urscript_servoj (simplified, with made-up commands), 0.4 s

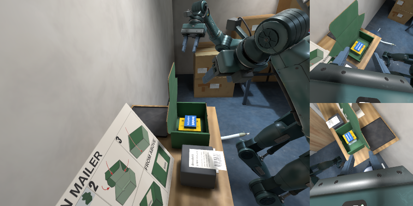R joints 89 30 -43 80 -90 101 -16, 542 -128 1132, 26 53 -81, 92 -40 3, 43. L joints 70 48 -20 100 -80 101 -25, 468 227 1127, 31 -65 -69, -94 -32 -13, 70. Torso joints 304. Base. Camera 571 696 1334, 18 -84 -52, -98 -14 -11
right: servoj([1.5520, 0.5296, -0.7464, 1.4048, -1.5723, 1.7651, -0.2875])
right: rq_move(154)
left: servoj([1.2280, 0.8453, -0.3577, 1.7464, -1.3929, 1.7642, -0.4307])
left: rq_move(93)
set_torso([0.304])
set_base([0.000, 0.000, 0.0000])

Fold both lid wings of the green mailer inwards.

right: servoj([1.5674, 0.4234, -0.8289, 1.1703, -1.5979, 1.8057, -0.5731])
right: rq_move(165)
left: servoj([1.4959, 0.7003, -0.7544, 1.3077, -1.5276, 1.8111, -0.8184])
left: rq_move(152)
